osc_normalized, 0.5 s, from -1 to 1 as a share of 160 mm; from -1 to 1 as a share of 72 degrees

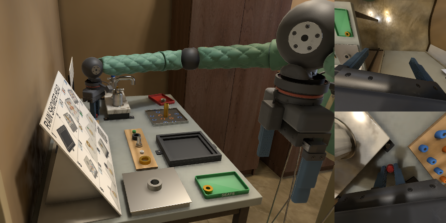R 981 -306 16, 0 0 -100, 34 94 0, 20. L 560 469 252, 0 0 -100, 0 100 0, 110. Base. Camera 784 811 493, -10 -92 -38, -99 9 5

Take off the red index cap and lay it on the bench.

[0.002, 0.000, -0.006, 0.000, 0.000, 0.000, 0.28, 0.004, 0.000, -0.002, 0.000, 0.000, 0.000, -1.00, 0.000, 0.000, 0.000]
